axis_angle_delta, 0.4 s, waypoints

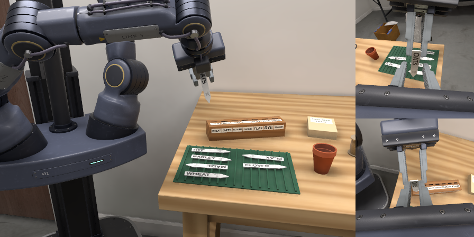R 315 329 203, -59 44 -68, 40 89 23, 15. L 290 346 179, 84 -24 -49, -38 -90 -23, 32. Camera 995 -60 394, -84 39 -37, 43 90 -2

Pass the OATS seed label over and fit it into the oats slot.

right position: 0.0 0.0 0.0; gripper: 0.0
left position: 1.4 -0.3 -0.9; rotation: 0.34 0.82 0.45 0.8
